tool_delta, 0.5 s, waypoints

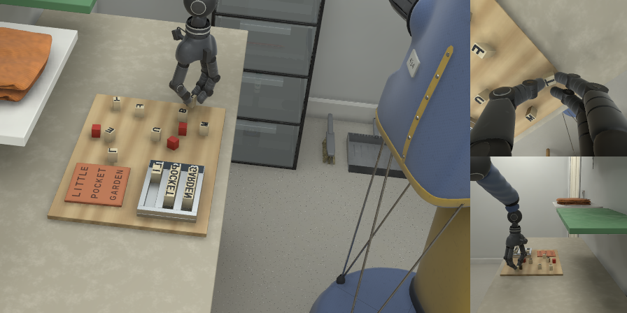R -12 1090 1673, -1 100 0, 76 1 64, 12, tips 0 -18 176, 15 20 178, -15 14 176. Base. Camera 1148, 5 61 79, 100 -9 0

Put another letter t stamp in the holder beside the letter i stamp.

R465452457498497523488t500505498i500493498m500499500 B500500500
